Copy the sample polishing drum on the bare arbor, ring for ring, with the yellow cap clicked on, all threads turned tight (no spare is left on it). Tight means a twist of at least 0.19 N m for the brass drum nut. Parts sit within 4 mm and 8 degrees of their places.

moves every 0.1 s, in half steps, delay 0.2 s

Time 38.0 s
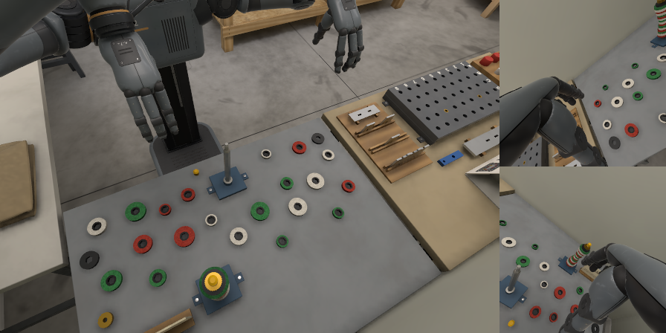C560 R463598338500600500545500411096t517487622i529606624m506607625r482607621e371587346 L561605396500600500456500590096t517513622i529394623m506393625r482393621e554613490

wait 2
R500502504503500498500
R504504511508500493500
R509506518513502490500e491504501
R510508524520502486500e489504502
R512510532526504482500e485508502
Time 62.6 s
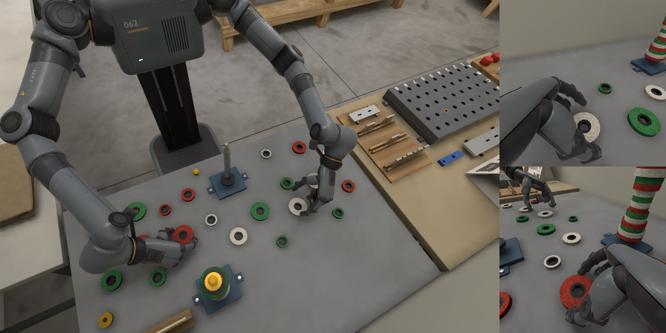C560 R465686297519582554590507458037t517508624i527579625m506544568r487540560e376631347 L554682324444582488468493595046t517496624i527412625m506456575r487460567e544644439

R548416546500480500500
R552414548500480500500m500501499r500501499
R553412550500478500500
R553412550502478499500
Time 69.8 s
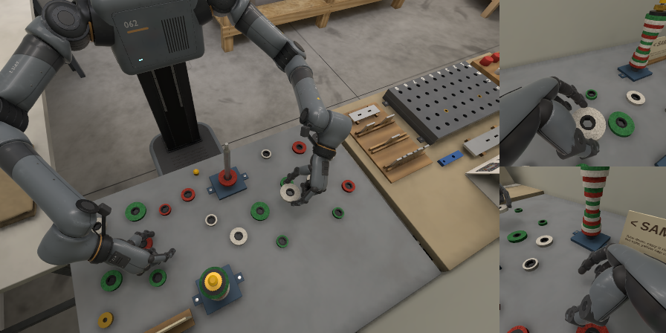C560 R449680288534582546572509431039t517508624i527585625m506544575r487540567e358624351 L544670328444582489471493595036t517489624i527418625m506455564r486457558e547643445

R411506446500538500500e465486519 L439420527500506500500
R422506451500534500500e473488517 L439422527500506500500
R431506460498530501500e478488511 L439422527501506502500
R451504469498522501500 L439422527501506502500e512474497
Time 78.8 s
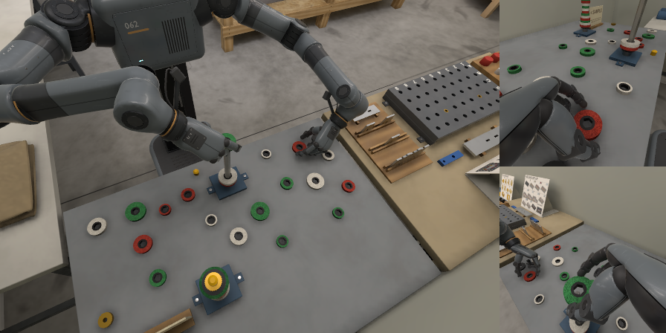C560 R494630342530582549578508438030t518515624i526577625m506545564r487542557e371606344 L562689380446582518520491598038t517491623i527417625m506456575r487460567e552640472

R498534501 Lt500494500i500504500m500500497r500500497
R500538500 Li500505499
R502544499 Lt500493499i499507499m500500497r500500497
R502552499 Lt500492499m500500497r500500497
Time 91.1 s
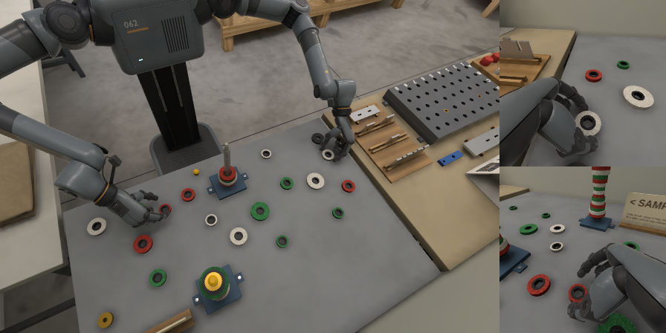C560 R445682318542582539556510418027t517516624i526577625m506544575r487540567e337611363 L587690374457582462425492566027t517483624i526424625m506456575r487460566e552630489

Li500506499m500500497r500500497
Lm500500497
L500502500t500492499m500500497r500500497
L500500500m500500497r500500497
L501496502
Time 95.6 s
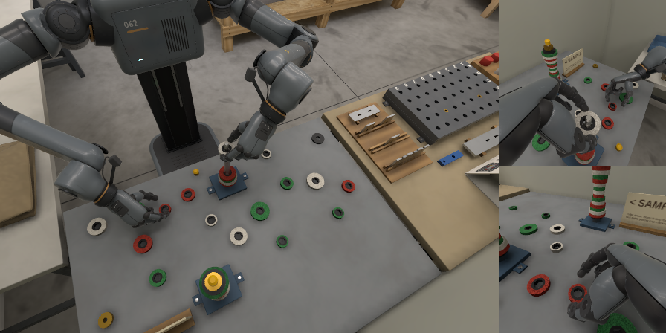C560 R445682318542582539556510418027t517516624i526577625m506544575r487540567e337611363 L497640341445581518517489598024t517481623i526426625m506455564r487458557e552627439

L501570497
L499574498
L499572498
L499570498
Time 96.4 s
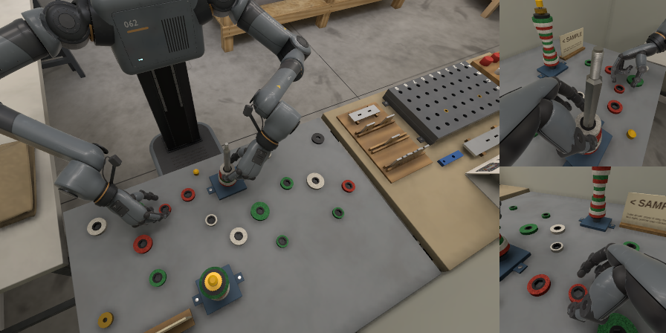C560 R445682318542582539556510418027t517516624i526577625m506544575r487540567e337611363 L498668341445581519517489598025t517482623i526427625m506455564r487458557e549638443

Lt500501500i500499500
Li500498500
Lt499501500i500498500
Lt500502500i500497500
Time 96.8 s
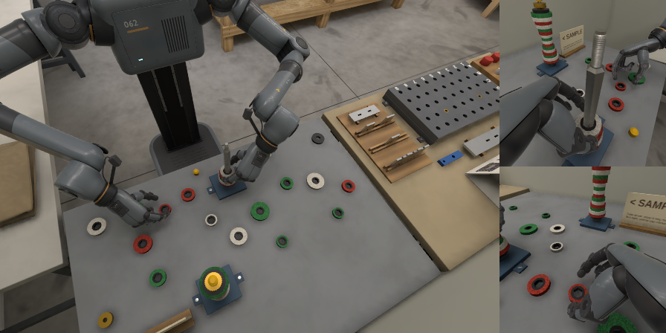C560 R445682318542582539556510418027t517516624i526577625m506544575r487540567e337611363 L498670341445582518517489598027t517484624i526426625m506455564r487458557e548640444

Lt500503500i500497500
hold
Li500498500m500501503r500501503
Lm500501507r500501505
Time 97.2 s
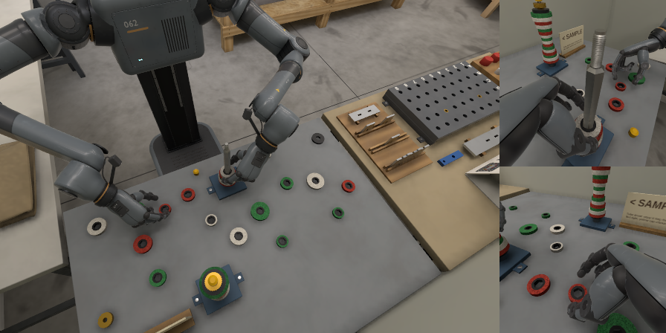C560 R445683318542582539556510418027t517516624i526577625m506544575r487540567e337611363 L497670341445582518517489598031t517486624i526423625m506455564r487458557e548640444

Lm500502507r500501505
Li500499500m500500506r500501506
Lm500500505
Lr500500504
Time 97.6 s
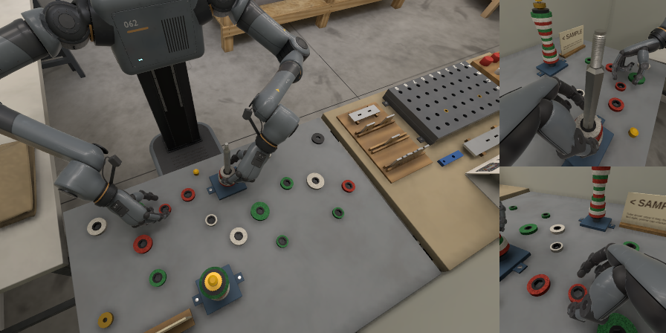C560 R445682318542582539556510418027t517516624i526577625m506544575r487540567e337611363 L497670341445582518517489598032t517487624i526422625m506457570r487459562e548640444

Lt500499500r500500502
L502500499t500501500i500498500
L510498497
L520496495
L539496491
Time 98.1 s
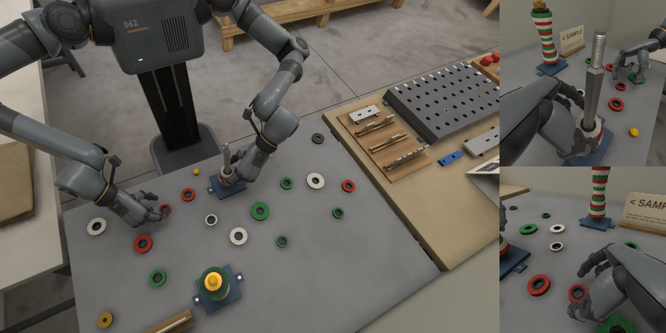C560 R445682318542582539556510418027t517516624i526577625m506544575r487540567e337611363 L498670341445582518517489598032t517487624i526421625m506457574r487460567e548640444

L558496488
L572504492
L582514500498502501500
L589524507
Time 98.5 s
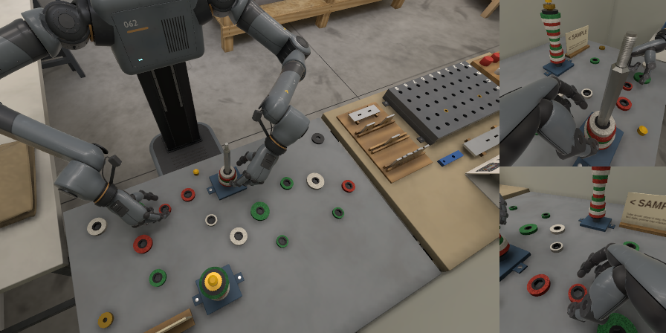C560 R445682318542582539556510418027t517516624i526577625m506544575r487540567e337611363 L506669339445582518517489598033t517488624i527419625m506457575r487460567e549638443

L593532511498502501500
L595536515500504500500e504494502
L594538516500504500500e502494499
L583532513497502499500e500496493
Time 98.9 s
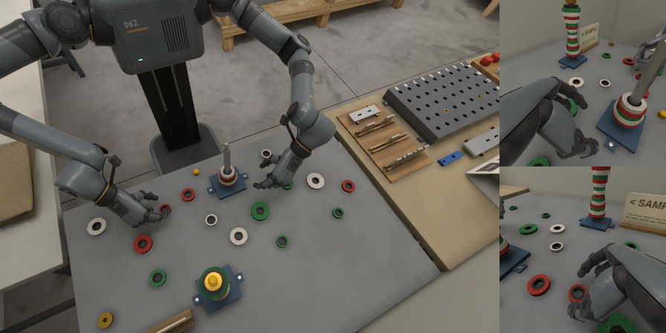C560 R445682318542582539556510418027t517516624i526577625m506544575r487540567e337611363 L525674340445582518518490598033t517488624i527419625m506457575r487460567e549638444

L568526513
L547518509500502500500
L528512504500502500500
L513506502
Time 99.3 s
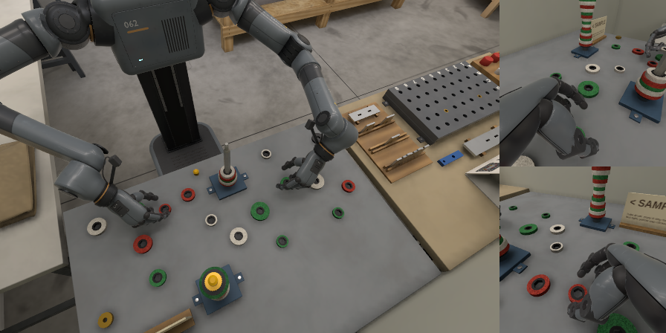C560 R445682318542582539556510418027t517516624i526577625m506544575r487540567e337611363 L541680343445582518519491598033t517488624i527419625m506457575r487460567e550637443

hold
hold
hold
L502510496
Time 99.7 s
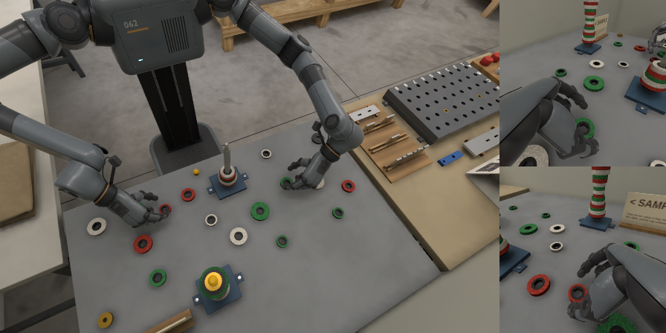C560 R445683318542582539556511418027t517516624i526577625m506544575r487540567e337611363 L547683344445582519520491598033t517488624i527419625m506457575r487460567e549637442

L506522494501500497500
L505530492
L505532492t500497500i500503500
L502524496t500491500i499508500
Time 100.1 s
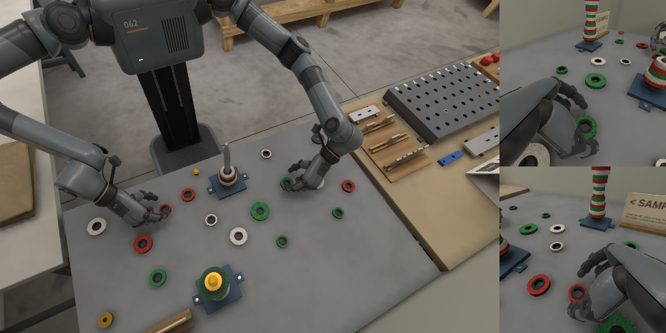C560 R445683318542582539556510418027t517516624i526577625m506544575r487540567e337611363 L548686343446582519520491598033t517488624i527419625m506457575r487460567e548637441

L500516500t500496500i499506500
Lt501495500m500500499r500500499
Lt500492499i500506499m500500497r500500497
Lt500493499
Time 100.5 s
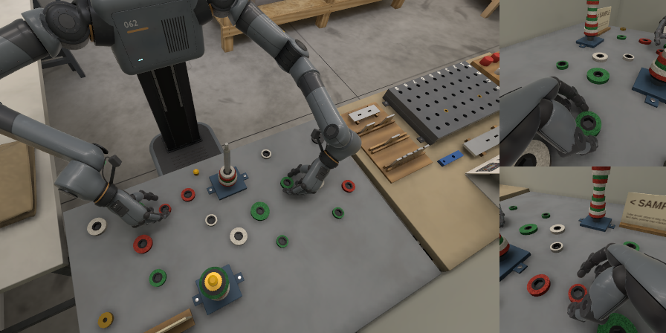C560 R445682318542582539556510418027t517516624i526577625m506544575r487540567e337611363 L548690343447582519520491598026t517483624i526425625m506457575r487460567e547639438

Lt500492499m500500497r500500497
Lt500492499i500506499m500500497r500500497
L500504500m500500497r500500497
Lm500500497r500500497
L500500500m500500497r500500497
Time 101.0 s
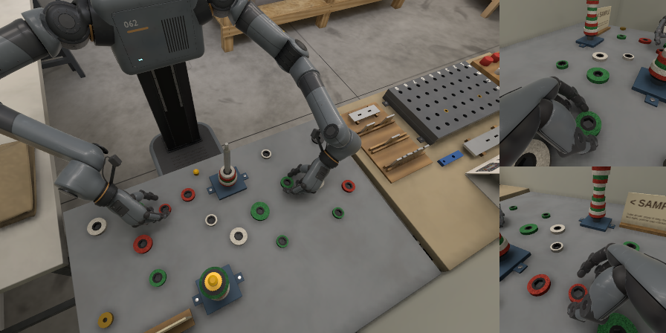C560 R445682318542582539556510418027t517516624i526577625m506544575r487540567e337611363 L548690343447583519520491598025t517483624i526427625m506456571r487460563e547639438

L500496500
L499488498t500491499m500500497r500499498
L495472499
L487456501499498498500
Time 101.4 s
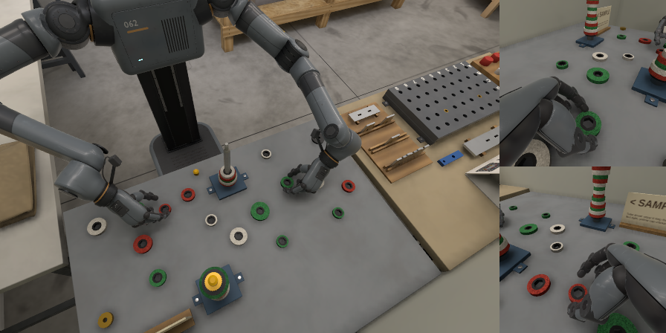C560 R445683318542582539556511418027t517516624i526577625m506544575r487540567e337611363 L548690343447582519520490597024t517482623i526427625m506456567r487460559e547639439

L471440501t502493499m500499499r500499499
L455426499500496500500
L444416496501496502500e518476522
L438412498501496502500
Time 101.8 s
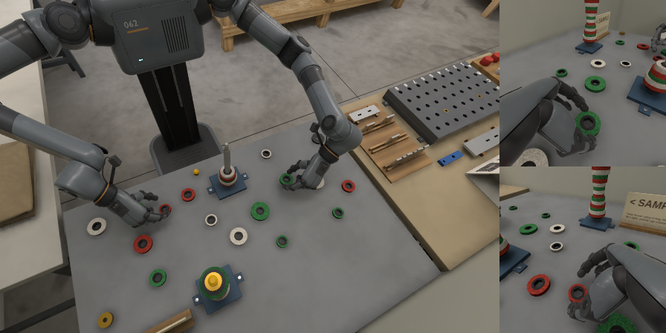C560 R445683318542582539556511418027t517516624i526577625m506544575r487540567e337611363 L545681343447583518519491598024t516481623i526426625m506456565r487459558e549637442

L437410496500496500500
L437410496500494500500
L437410496
L435412497501496502500
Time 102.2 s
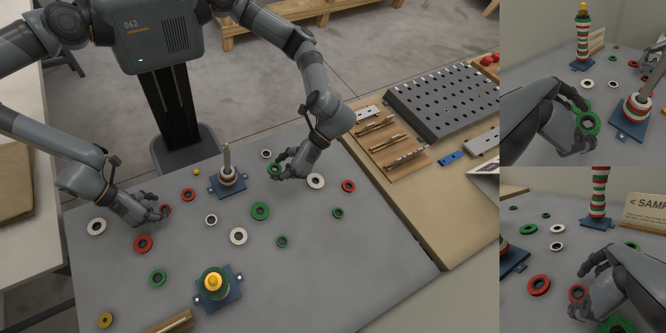C560 R445683318542582539556511418027t517516624i526577625m506544575r487540567e337611363 L532662342446583516516491598024t517481623i526426625m506455564r487458557e553632446

L435412497501494502500
L435412497
L437410496498496501500
L441418496498496501500
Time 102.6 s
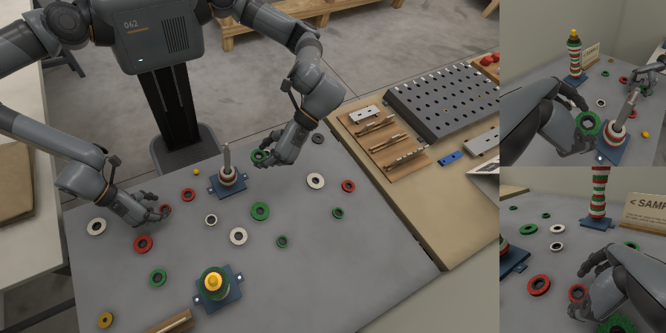C560 R445683318542582539556511418027t517516624i526577625m506544575r487540567e337611363 L518643341445582514512491599024t517481623i526426625m506455564r487458557e554626444

L462450499
L487482501
L500498500
hold
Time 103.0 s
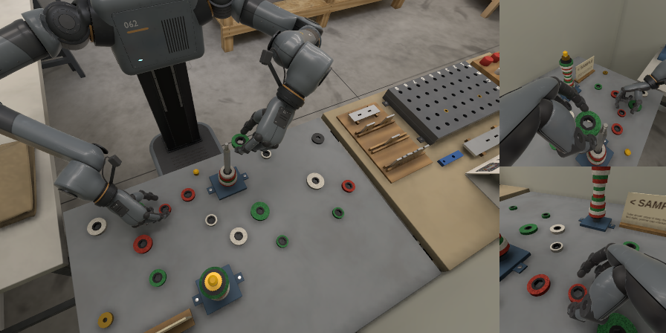C560 R445682318542582539556510418027t517516624i526577625m506544575r487540567e337611363 L506627340444582512509491599024t517481623i526426625m506455564r487458557e554621440

hold
L500500500500498500500
L496500500
L488502503
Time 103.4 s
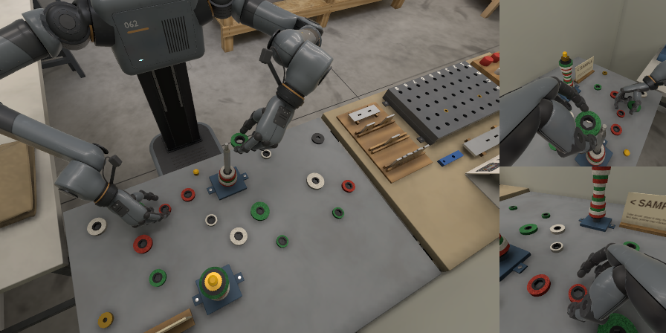C560 R445682318542582539556511418027t517516624i526577625m506544575r487540567e337611363 L506627340444582512509491599024t517481623i526426625m506455564r487458557e554621440

R502506499 L477506505502498499500e502494503
R504514500 L467510508504496500500
R504524500 L467516508
R503530501 L475522506500498500500
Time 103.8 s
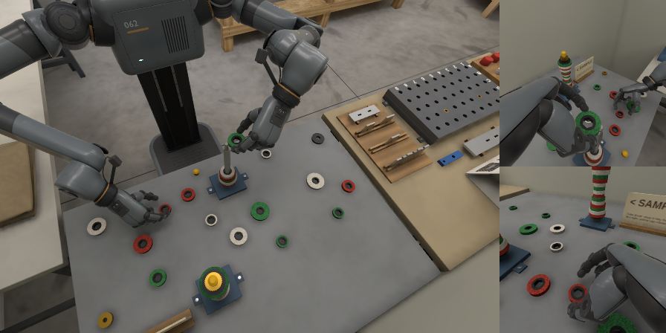C560 R445683318542582539556510418027t517516624i526577625m506544575r487540567e337611362 L504627340444582512508491599024t517481623i526426625m506455564r487458557e554621440

R503526501t500506500i500494500 L487526501500498500500
R503518501t500512500i499489500 L496530500
R500510500t500504500i500497500r500500499 L498532501
Rt500507499i499493499m500500497r500500497 L500532500
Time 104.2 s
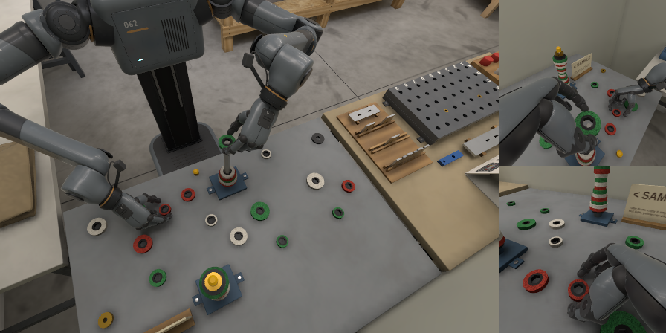C560 R446688318542582539556511418026t517517624i526576625m506544575r487540567e339615362 L498632341444582512506489599024t517481623i526426625m506455564r487458557e554622441

Rt500507498i499492498 L500534500
Rt500506499m500500497r500500497 L500542500
R498506501t500507499m500500497r500500497 L499552498
Rm500500497r500500497 L501562497
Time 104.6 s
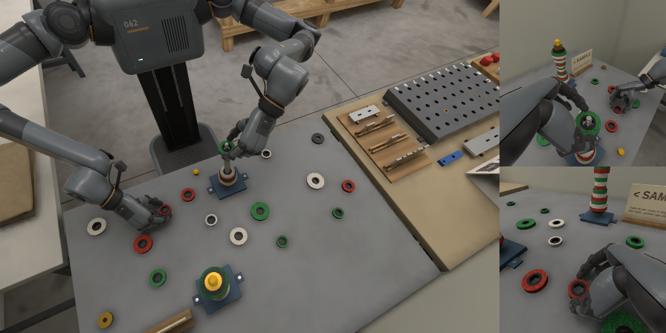C560 R446689318543582539556510418018t517523623i526572625m506544574r487540565e339615362 L498638341444582512506489599024t517481623i526426625m506455564r487458557e553625442

L501568497
R498504501m500500497r500500497 L499572498
L501570497
L501566497
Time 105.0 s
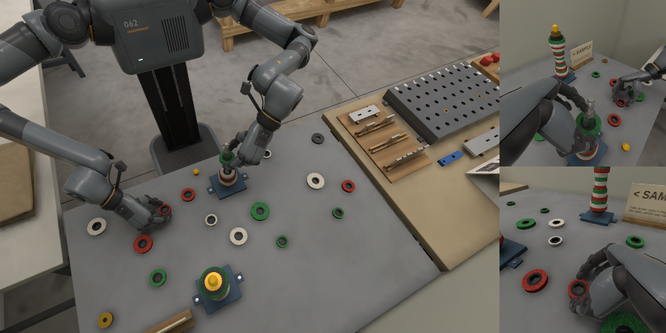C560 R446689318542582539556510418017t517524623i526571625m506544570r487540561e339615361 L498652341444582512506489599024t517482623i526426625m506455564r487458557e552631444

Rm500500497r500501498 L499550498500498500500
L500532500
L499514498t501496500i500503500
Rm500501499r500501499 Lt500501500i500501500
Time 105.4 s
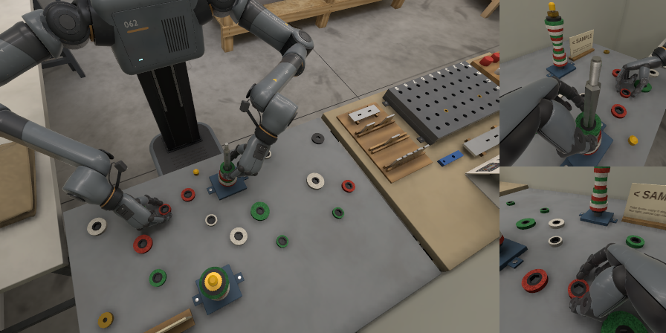C560 R446689318542582539556510418017t517524623i526571625m506544567r487541559e339615362 L498666342444582512506489599025t517482623i526427624m506455564r487458557e551636446

L502502499i500499500
Lt500501500i500498500
Lt500502500i500497500
Lt500503500i500497500
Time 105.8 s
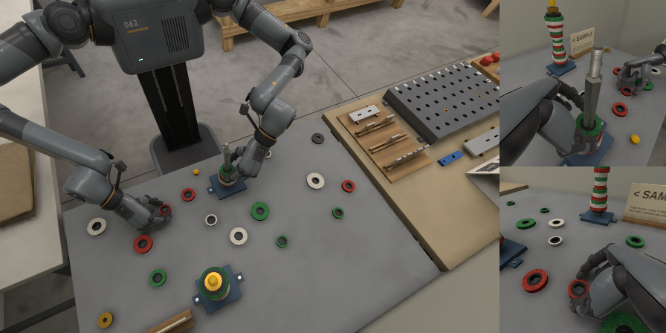C560 R446689318542582539556510418017t517524623i526571625m506545565r487542557e339615362 L498667341444582512506489599027t517484624i526426625m506455564r487458557e551637447

hold
Li500498500m500501504r500501504
Li500498500m500500506r500501505
Lm500500506r500501505
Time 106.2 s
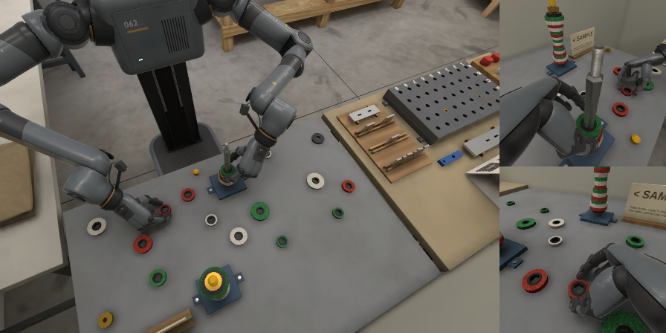C560 R446689318542582539556510418017t517524623i526571625m506545565r487542557e339615362 L498667341444582512506489599031t517486624i526423625m506455564r487458557e551637447

Lm500500506r500501505
Lm500500505r500501504
Lr500500503
Lm500500502r500500502
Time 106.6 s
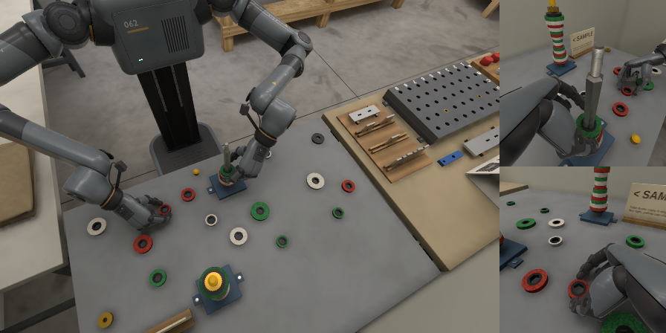C560 R446689318542582539556510418017t517524623i526571625m506545565r487542557e339615362 L498667341444582512506489599032t517487624i526421625m506456571r487459563e551637447

hold
R498500501 L503500498
R498496501 L514498496
R503486501 L533496496
R505472501498498501500t500504499i500495499 L555494497
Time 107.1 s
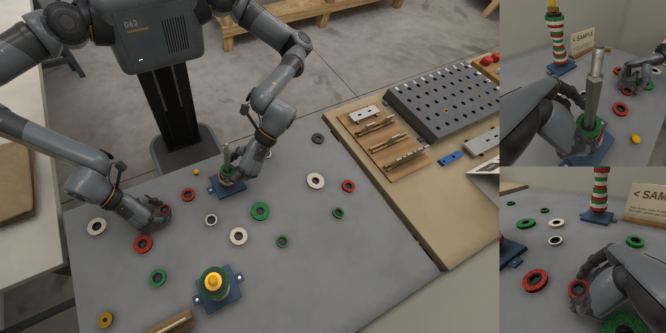C560 R446689318542582539556510418017t517524623i526571625m506545565r487542557e339615362 L498668341444582512506489599032t517487624i526421625m506456575r487460567e551637447

R516458504498492501500t500503499i500496499m500499502r500500502 L569498510t500498500i500501500
R533444508500488500500m500499503r500499503 L577508531500496500500t501494500i500505500m500500498r500500499e516484542
R549434515500482500500 L579518550500494500500t500499500i500501500m500501500r500499500e518482564
R560428518500478500500i500497500m500500502 L580524564500492500500t500495500i499505500m500500499r500500499
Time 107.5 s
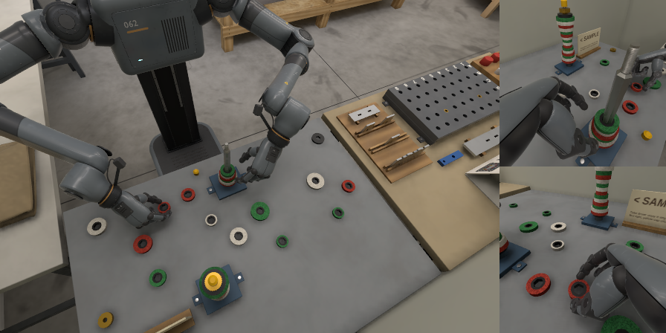C560 R447684318541582540558510419018t516523623i526570625m506545565r487542557e339613361 L509667341444582512506489599032t517487624i526421625m506456575r487460567e552635449

R564422517500478500500 L572530573500492500500t500501500i500499500m500500501r500500501
R564422517501478502500e541488468 L559536579500492500500
R564422517500476500500 L540540578500494500500t500501500e502480581
R566422516500476500500t502504500m500500501r500500501 L518544576500494500500e496476575
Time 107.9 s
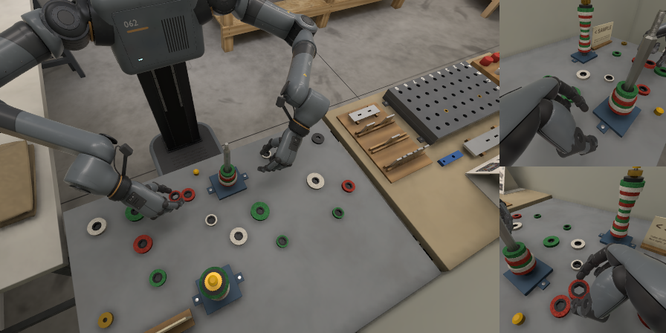C560 R459668322535582545569510429018t516523623i526571625m506544568r487541560e345611356 L526672354443582508500490599025t517483624i526426625m506456574r487460566e555632465

R566422516502476499500 L502538562500494500500e496472559
R564424517502478499500 L494530544e496484540
R564422517500478500500 L497514523
R564424517500478500500 L498506508
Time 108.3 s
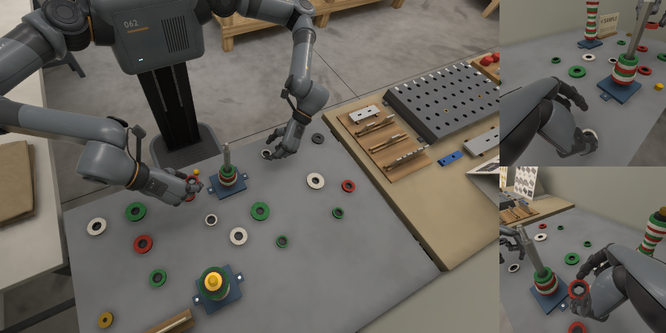C560 R473652326526582551581511442017t516523623i526571625m506544569r487541561e356608349 L531680370443582505494490599028t517484624i526423625m506456575r487460567e555627481

R566424516500476500500
R564422517500476500500
R549440515499482498500 L500500500500498500500
R523472507
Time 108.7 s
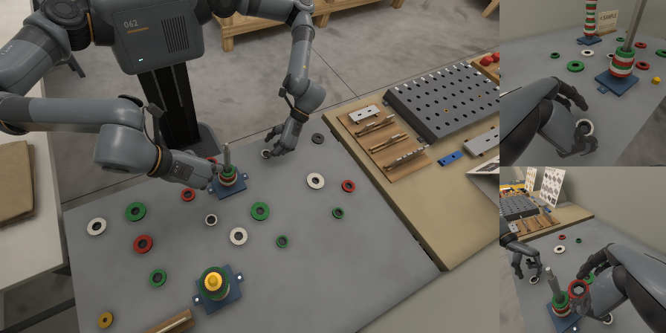C560 R485637329518582555589511455017t517523623i526571625m506544569r487541561e372606344 L530682373443582505494490599028t517484624i526423625m506456575r487460567e554626484

hold
R497498499
hold
hold
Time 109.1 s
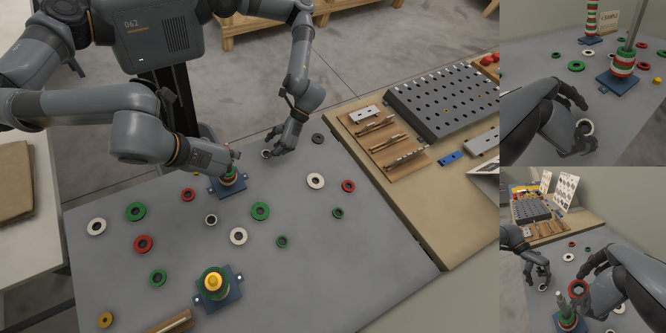C560 R493627332512582556593510465017t517523624i526571625m506544569r487541561e380604342 L530682373443582505493490599028t517484624i526423625m506456575r487460567e554626484

R503502510 L503512498
R505502523 L505522497502500499500
R506504536501502502500 L505530497
R505508544 L504530495t500497500i500502500
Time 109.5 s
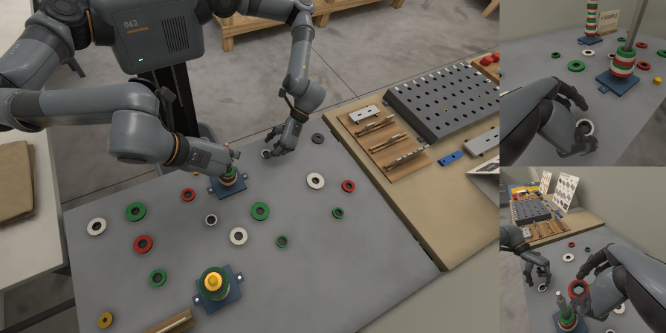C560 R493627333513582556593510464017t517523624i526571625m506544569r487541561e380604342 L530683373443582505494490599028t517484624i526423625m506456575r487460567e554626483

R505516535500502500500 L502526496t500491500i499508500
R503524521 L502516499t500489500i499511500
R501530509 Lt500497500i500502500r500500499
R499534503 Lt500494499i499506499m500500497r500500497
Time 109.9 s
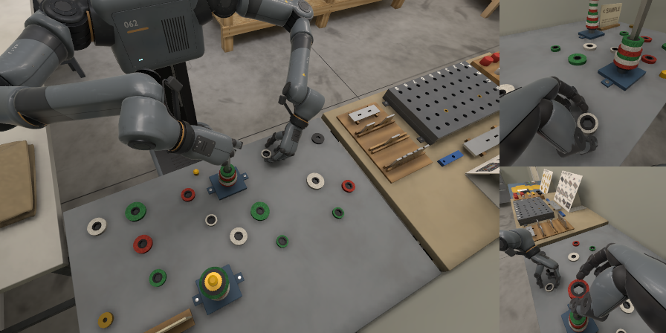C560 R494629340513582556592511463017t517523624i526571625m506544569r487541561e378604342 L531690372443582505494489599024t517481624i526426625m506456575r487460567e554630482

R500536500
R500538500 Lt500493498i499508498m500500497r500500497
R500548500 Lt500493499m500500497r500500497
R500558500e498518501 Lm500500497r500500497
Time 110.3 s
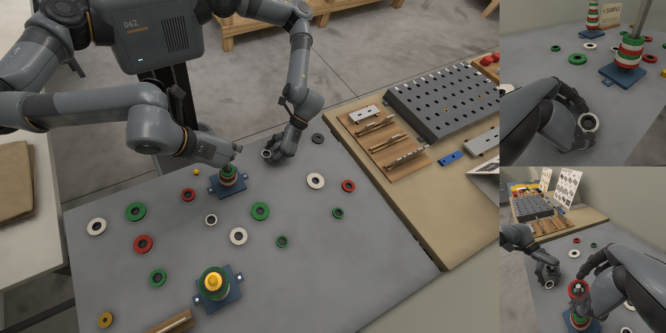C560 R494635342513582556592511463017t517523624i526571625m506544569r487541561e377607342 L531690372443582505494489599018t517477624i526429625m506456573r487460565e554630482

R500570500e497522502 L501502502
R500576500e499530503 Lt500493499m500500497r500500497
R500576500e498530504
R500570500
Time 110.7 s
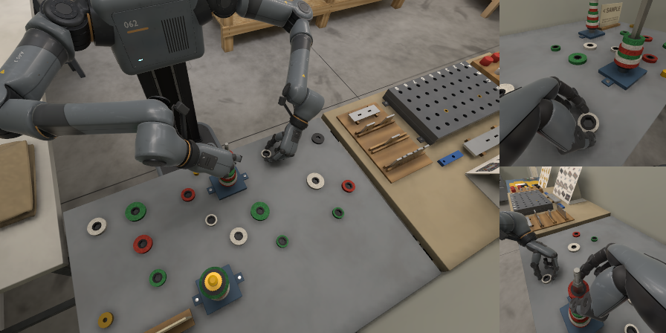C560 R494648342513582556592511463017t517523624i526571625m506544569r487541561e377612343 L531690372443582505493489599017t517477624i526430625m506456569r487460561e554630482

R500550500 Lm500500497r500499498
R500528500t501502499
R500512500t500501500i500499500
Rt500499500i500501500 Lm500499499r500499499
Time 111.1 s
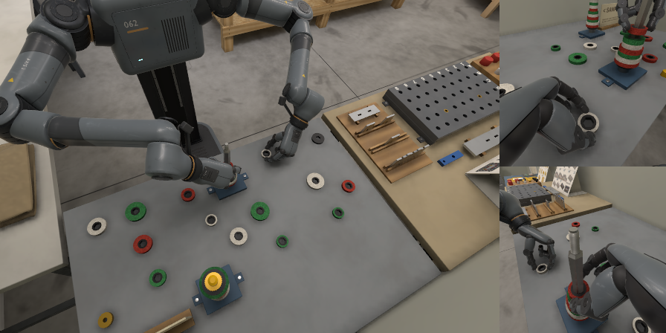C560 R494662342513582556592511463017t517524624i526571625m506544569r487541561e377618343 L531690372443582505493489599017t517477624i526430625m506456567r487459559e554630482

Rt500499500i500502500
Rt500498500i500502500
Rt500497500i500503500
Rt500496500i500503500m500500501r500500501
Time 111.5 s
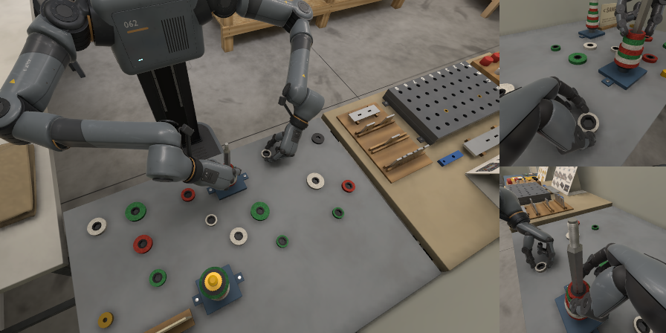C560 R494664342513582556592511463019t517522624i526572625m506544569r487541561e377619344 L531690372443582505493489599018t517477624i526430625m506455564r487458557e554630482

Rm500500503r500499503
Rm500500504r500499504
Rm500500504r500499504
Rt500499500i500499499m500500503
Rr500500502
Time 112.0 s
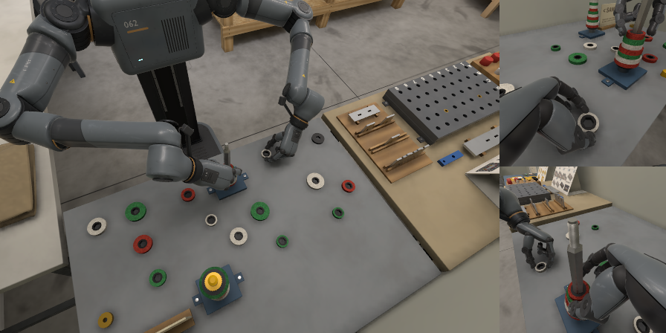C560 R494664342513582556592511463025t517518623i526576625m506544571r487540564e377619344 L531690372443582505493489599018t517477624i526430625m506455564r487458557e554630482

Rm500500501
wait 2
R498498492t500498500i500502500 L500496500
R495496480 L498488501
R489498458500502500500 L496474498t501494499i500506499
R482502443500504500500 L493460492t501496500i500503500m500500501r500500501
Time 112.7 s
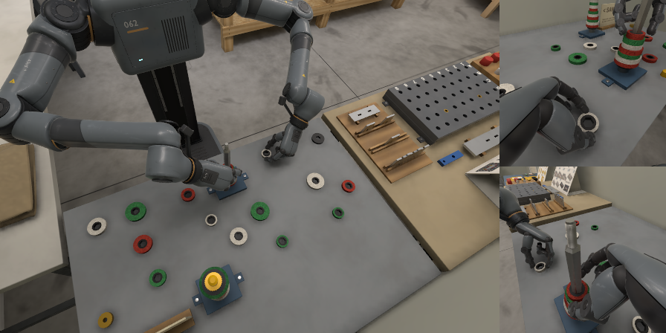C560 R494664340513582556592510463026t517517623i526576624m506544575r487540567e377619344 L531689372443582505493489599018t516476624i526430625m506455564r487458557e554630482

R474514434500510500500 L483442480500496500500m500501503r500500502
R470532431500518500500 L474428472500494500500t501496499r500501503
R465552430500524500500 L466416462500494500500i500504499m500501503
R463564431500528500500 L461412458500492500500
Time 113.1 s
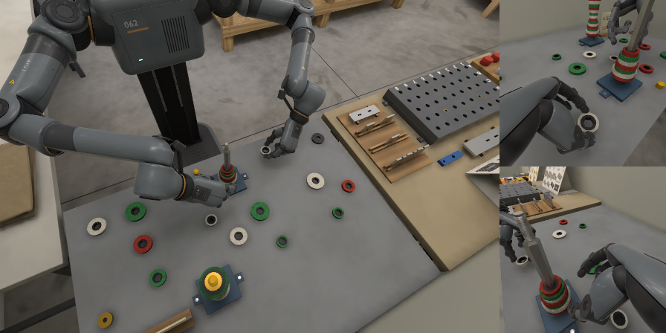C560 R491665330515582556591511459028t517516623i526577624m506544575r487540567e376619344 L530681370443582505492489599018t516477624i526429625m506455565r487458558e555627481

R467562438498528501500e481512507 L460410457500490500500i499505499
R472552449498524501500e487510506 L461410458500492500500t502495499i500506499
R481536465500518500500e491510505 L461410458500492500500t502494499m500499499r500500499
R488524479500510500500e495506503 L463412457498492501500t502493499i500507499m500499498r500499499
